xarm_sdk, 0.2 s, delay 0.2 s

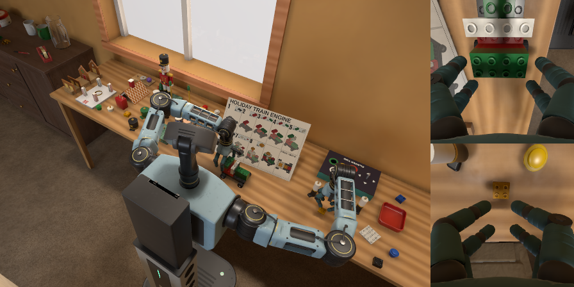R 443 -434 81, 0 0 -100, -1 -100 0, 24, tips 19 -21 129, 19 19 128, -19 18 128, -19 -18 128. L 403 59 83, 2 1 -100, -100 2 -2, 86, tips 18 49 131, 19 -53 131, -19 -43 131, -19 43 131. Base. Camera -400 -377 1163, 59 36 -73, 55 -84 3
right.set_servo_cartesian([443.4, -434.1, 81.3, 179.9, 0.0, -0.3])
right.set_gripper_position(179)
right.move_thumb(18.6, -21.2, 129.0)
right.move_index(18.6, 18.5, 128.4)
right.move_middle(-18.6, 18.4, 128.4)
right.move_ring(-18.6, -18.3, 128.3)
left.set_servo_cartesian([403.2, 59.3, 83.3, -178.8, 0.3, -90.9])
left.set_gripper_position(652)
left.move_thumb(18.3, 49.3, 131.0)
left.move_index(18.6, -52.7, 131.0)
left.move_middle(-18.6, -43.0, 131.4)
left.move_ring(-18.6, 42.8, 131.3)
base.move(0.0, 0.0, 0.0)

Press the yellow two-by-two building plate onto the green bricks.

right.set_servo_cartesian([442.4, -431.8, 47.7, 179.9, 0.0, -2.4])
right.set_gripper_position(321)
right.move_thumb(18.6, -29.3, 131.7)
right.move_index(18.6, 28.9, 131.5)
right.move_middle(-18.6, 29.6, 130.6)
right.move_ring(-18.6, -29.5, 130.6)
left.set_servo_cartesian([403.5, 59.6, 90.1, -178.7, 0.3, -90.9])
left.set_gripper_position(592)
left.move_thumb(18.3, 46.8, 131.3)
left.move_index(18.6, -47.5, 131.0)
left.move_middle(-18.6, -47.0, 131.4)
left.move_ring(-18.6, 46.4, 131.1)
base.move(-0.1, -0.1, 0.0)
